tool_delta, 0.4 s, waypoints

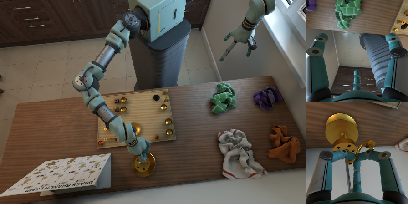R -61 825 57, 31 90 -31, 91 -38 -19, 6, tips 0 -13 132, 8 5 132, -9 5 131. L 401 614 553, 0 100 0, -75 0 -66, 142, tips 0 82 147, 71 -41 147, -71 -41 147. Base. Camera 1010, -2 92 39, 100 2 0

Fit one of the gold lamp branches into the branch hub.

R505497511493504499494t500505497i500497499m501497499 L500500500500500500500 B500500500
